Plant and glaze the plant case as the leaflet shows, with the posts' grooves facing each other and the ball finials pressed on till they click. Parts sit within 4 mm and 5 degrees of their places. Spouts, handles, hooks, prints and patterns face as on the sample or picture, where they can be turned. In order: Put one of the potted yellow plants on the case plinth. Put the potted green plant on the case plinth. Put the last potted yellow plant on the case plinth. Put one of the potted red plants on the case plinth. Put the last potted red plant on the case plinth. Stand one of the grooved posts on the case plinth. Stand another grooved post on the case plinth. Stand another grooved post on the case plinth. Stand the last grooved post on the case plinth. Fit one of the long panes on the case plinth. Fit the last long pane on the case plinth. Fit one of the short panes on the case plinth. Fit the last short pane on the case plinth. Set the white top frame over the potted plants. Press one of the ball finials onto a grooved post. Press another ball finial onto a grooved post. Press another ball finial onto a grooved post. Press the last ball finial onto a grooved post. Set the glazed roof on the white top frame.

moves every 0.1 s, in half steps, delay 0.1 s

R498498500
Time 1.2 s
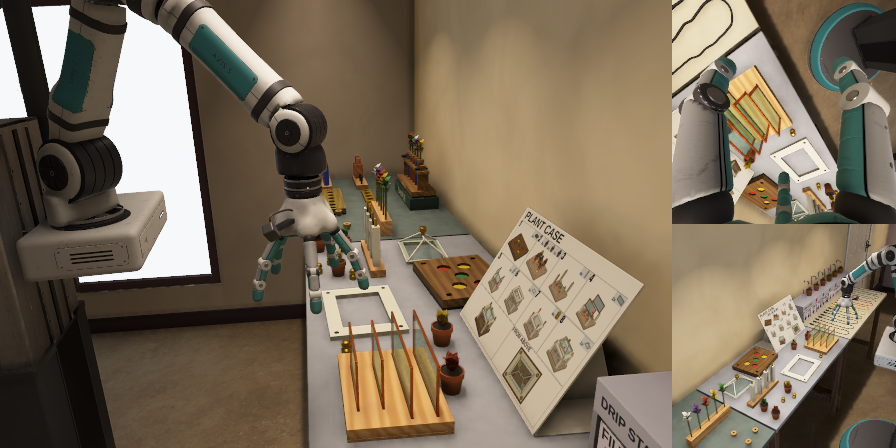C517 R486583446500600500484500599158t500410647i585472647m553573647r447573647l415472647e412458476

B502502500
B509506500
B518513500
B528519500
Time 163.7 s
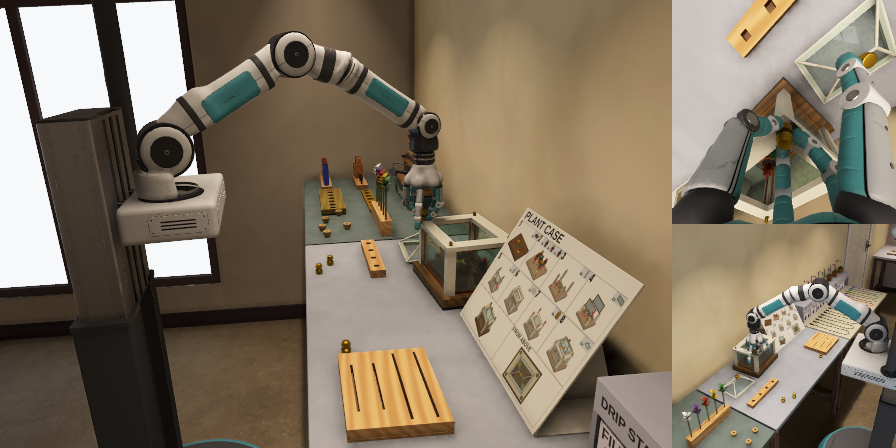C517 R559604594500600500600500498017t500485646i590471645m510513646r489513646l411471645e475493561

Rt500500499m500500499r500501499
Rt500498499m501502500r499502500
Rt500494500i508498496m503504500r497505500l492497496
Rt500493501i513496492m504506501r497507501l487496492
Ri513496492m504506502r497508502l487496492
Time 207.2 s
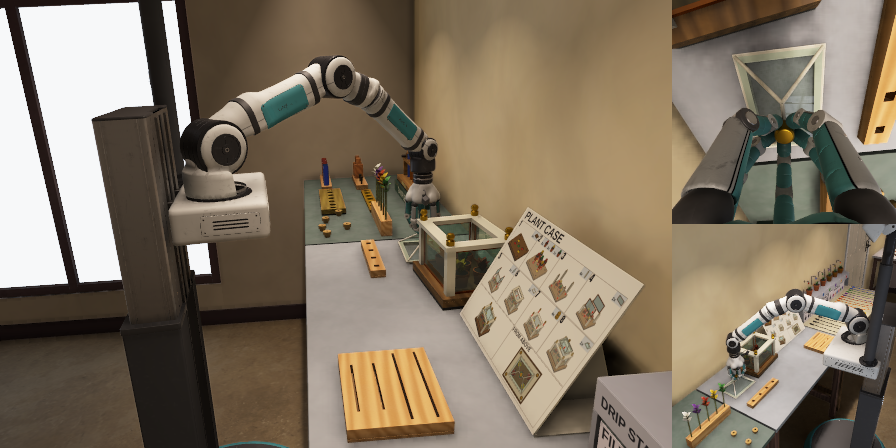C517 R564627632500600500448500585017t500483646i516495647m510514647r490513647l485495647e497507580

R499438494t500518488i472509480m483477481r517477480l526509481
R500408492t500521487i469510477m482474478r519474478l529509478
R500388490t500523484i466511473m480472474r520472473l532510474
R501382486t500524484i465511472m479471473r521471472l533511473
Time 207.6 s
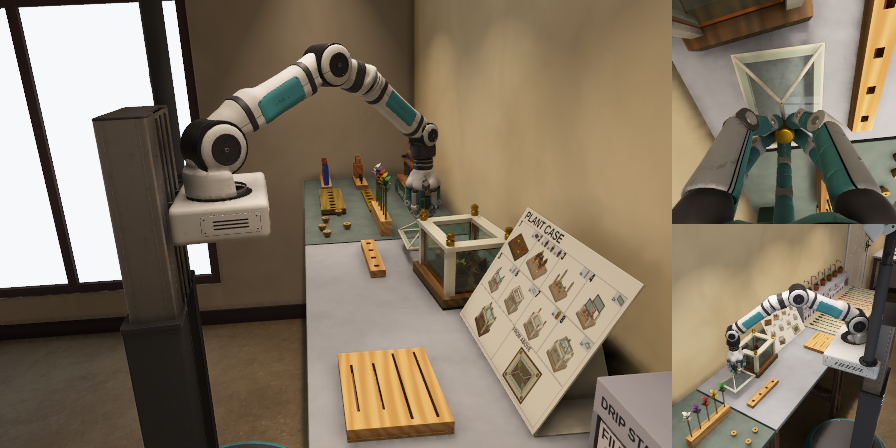C517 R565613631501600500448500585017t500484646i516495647m510514646r491513647l485495646e495500577

R502384482500498502500
R503386480
R505386477
R508392465500498500500
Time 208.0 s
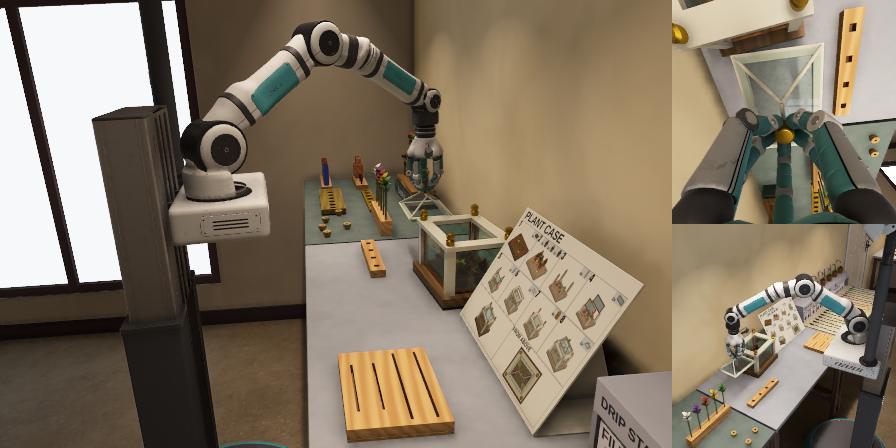C517 R565591629500600500447500585017t500484646i516495647m510514646r491513646l485495646e490487572

R512402449
R518432424500496500500
R524464403500494500500
R527486391500494502500
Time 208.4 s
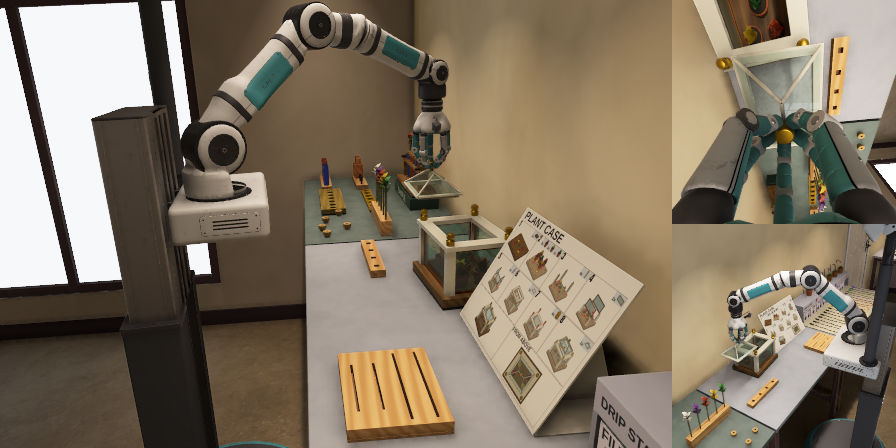C517 R569571615500600500445500584017t500484646i516495647m510514646r491513646l485495646e487478564

R529494392500494500500
R528498389498494500500
R528502389498494500500
R527508391500494500500
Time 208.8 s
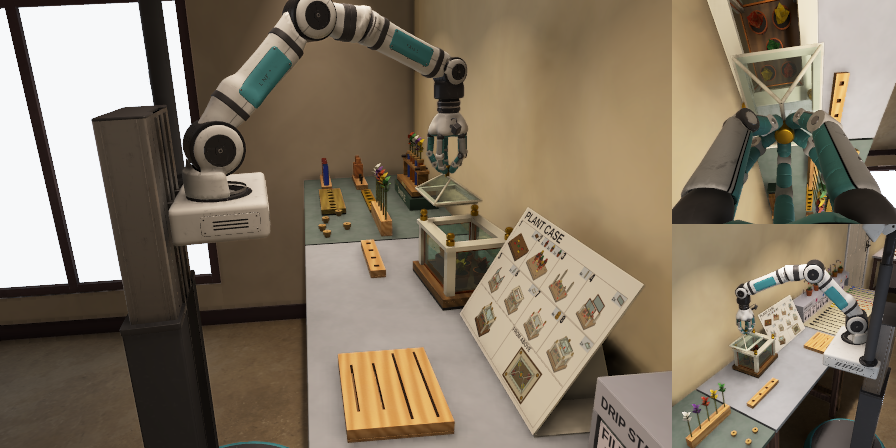C517 R575571592500600500441500581017t500484646i516495647m510514646r491513646l485495646e487474554

R526514397500494500500
R518520420
R512524447
R504516474
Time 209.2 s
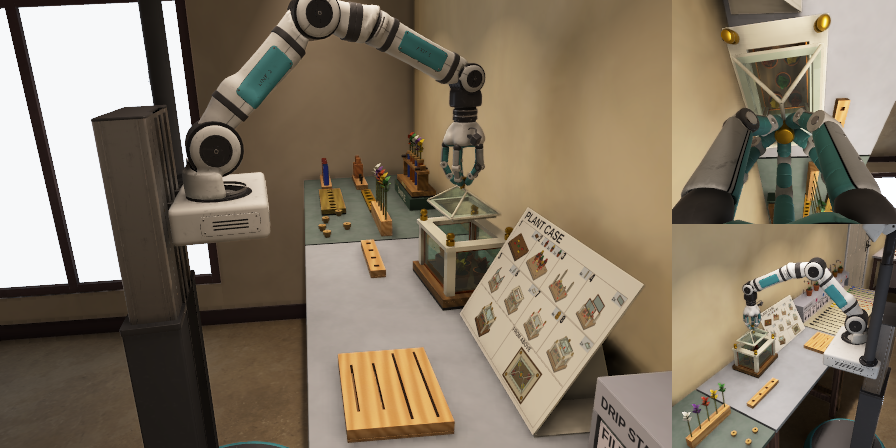C517 R581575573500600500439500579017t500484646i516495647m510514646r491513646l485495646e490473546

R500504490500498500500
hold
hold
R497500497
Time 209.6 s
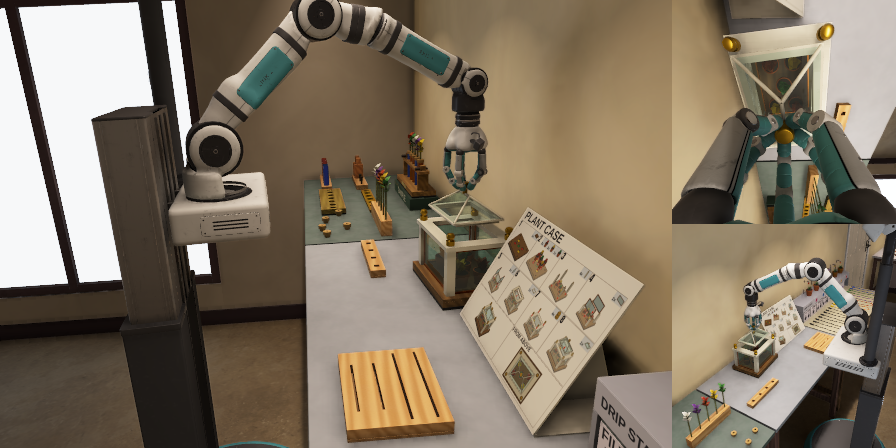C517 R581577571499600500438500579017t500484646i516495647m510514646r491513646l485495646e491474545

R498518500501502502500
R498538500503504507500
R500538498503502507500
R501526496501502504500
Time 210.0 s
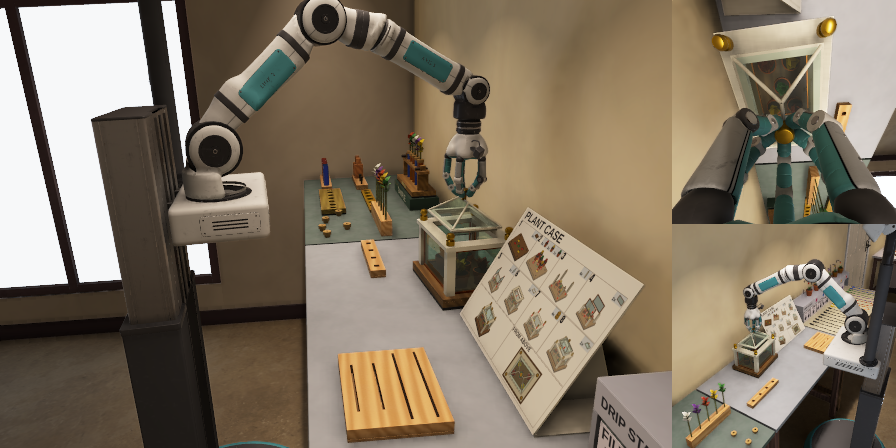C517 R581583571496600501439497580017t500484646i516495647m510514646r491513646l485495646e493476545

R501510494
R502504492
R504502493
R503502495
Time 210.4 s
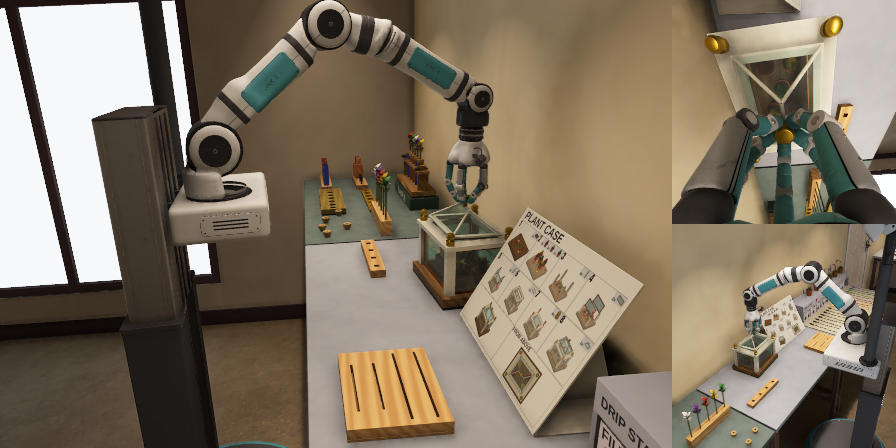C517 R582585571495600501440496580017t500484646i516495647m510514646r491513646l485495646e496479545

R499504498500500498500
R494504501499500496500
R489504502497500493500
R491502502497500493500
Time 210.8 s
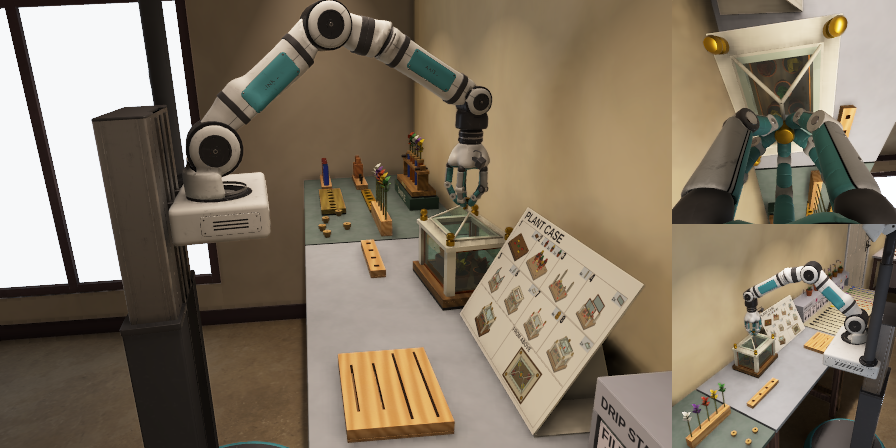C517 R582587571497600501440498580017t500484646i516495647m510514646r491513646l485495646e496479546

hold
hold
hold
R497498497t500513493i480506488m488484488r512484488l518506488
Rt500499500i499500500m500499500r500499500l501500500
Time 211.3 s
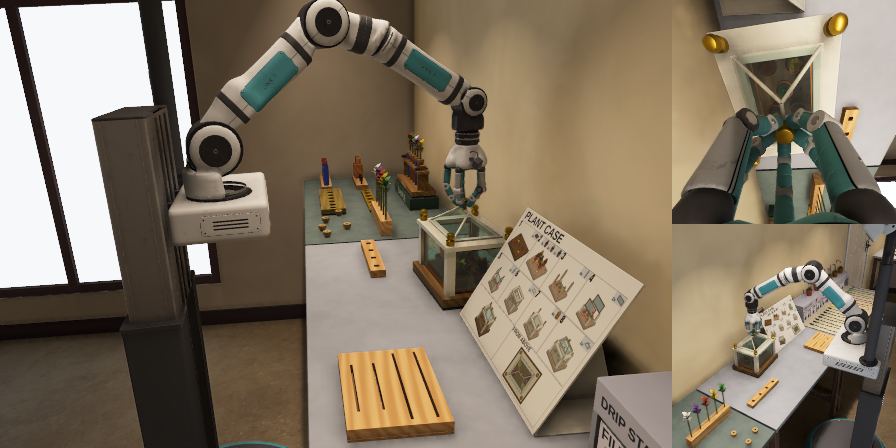C517 R581588571499600500440500580017t500484646i516495647m510514646r491513646l485495646e495478546

Ri501500500m500501500r500501500l499500500
hold
Rt500500499i500500499m500500499r500500499l500500499
Rt500500499i500500499m500500499r500500499l500500499
Rt500496499i504499499m503504499r497504499l496499499
Rt500492500i507498499m504506499r495506499l493498499
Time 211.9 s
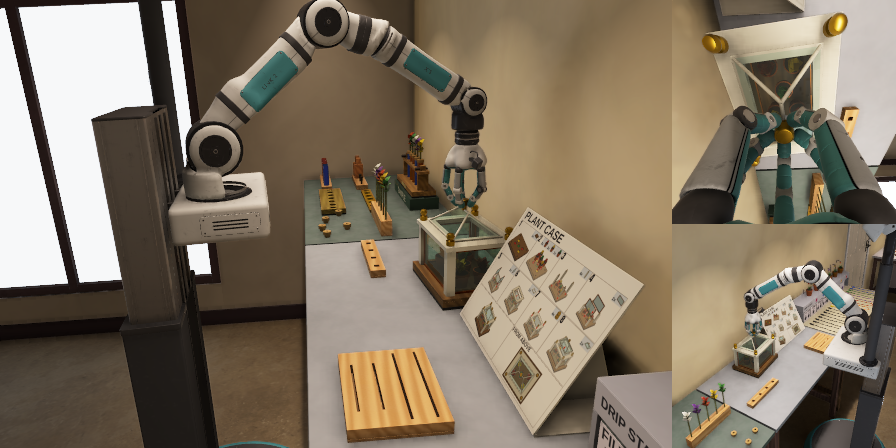C517 R581588571499600500440500580022t500481646i519494647m511516647r489515647l482494647e495478546

Rm504505500l493498500
Rt500497501i503499501m502502501r498503501l496498501
R499486498i501500501l499499501
R499466498
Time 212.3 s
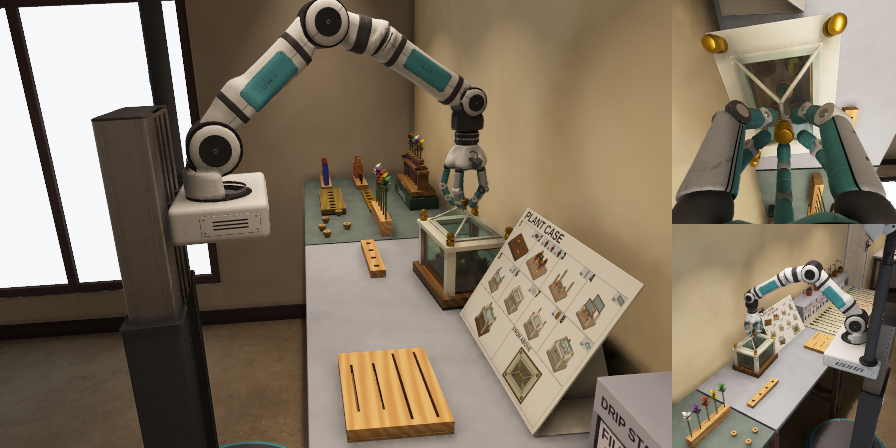C517 R581588571499600500440500580035t500474646i524492647m515521646r485521646l476492646e495478546

R488446497t500496500i504499500m503504500r497504500l495499500
R468430497t500492500i508497500m505507500r495506500l492498500
R444434495t500489500i511496500m507509500r493509500l489497500
R426448493500500498500t500488500i511496500m507510500r493510500l489496500
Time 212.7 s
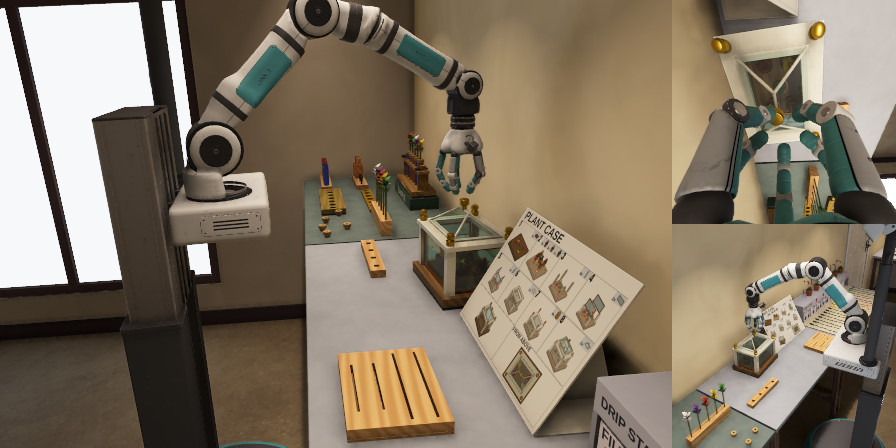C517 R577576571500600500440500580045t500469647i529491647m518524647r482525647l471491647e489472545

R415464493i508497500l492497500
R415468493l495498500
R426474493
R444482495
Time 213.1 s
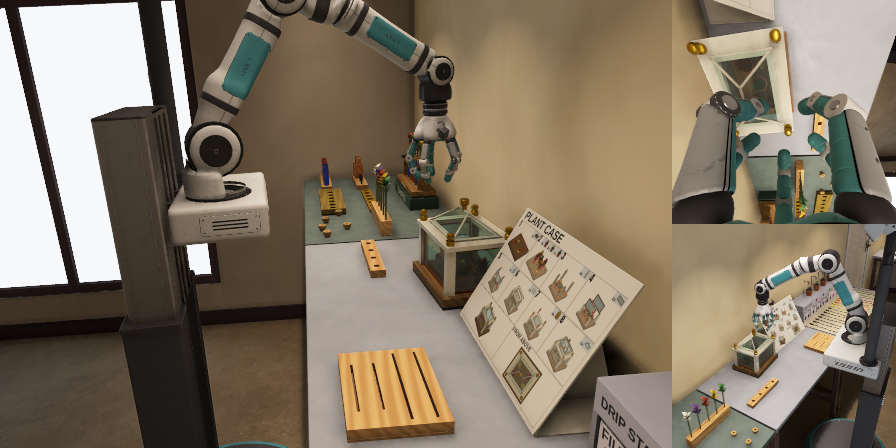C517 R560568570501600500440500580065t500459647i538487647m524533647r476533647l462488647e474461542

R466490496
R486496497
hold
hold
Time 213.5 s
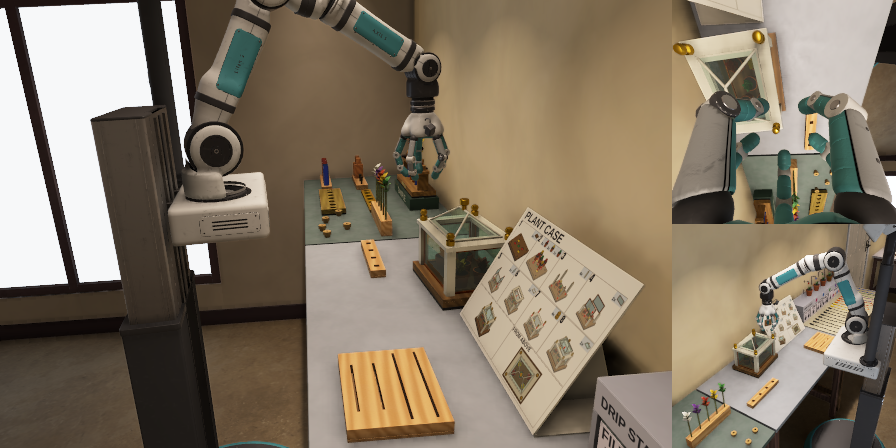C517 R554567570500600500440500580066t500459647i539487647m524533647r476533647l461487647e467458540

hold
hold
hold
hold
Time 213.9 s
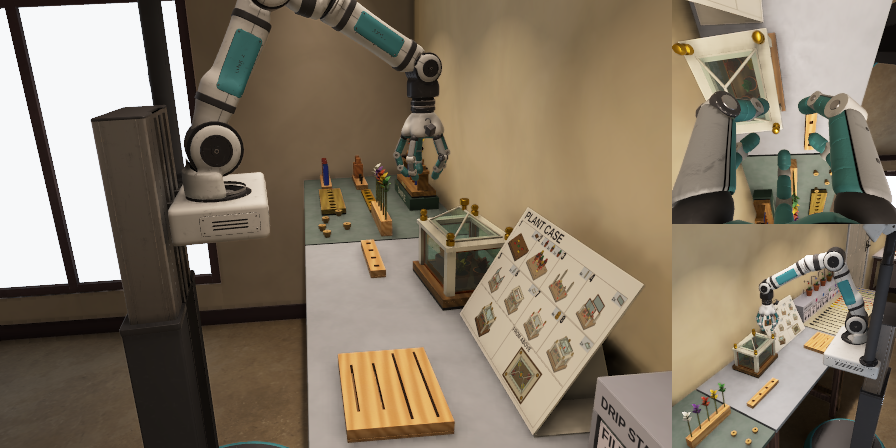C517 R554567570500600500440500580066t500459647i539487647m524533647r476533647l461487647e467458540

hold
hold
hold
hold
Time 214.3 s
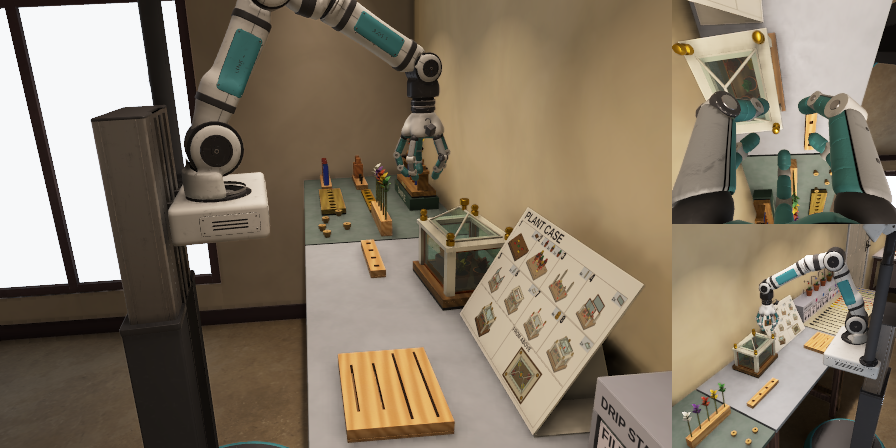C517 R554567570500600500440500580066t500459647i539487647m524533647r476533647l461487647e468458540

done
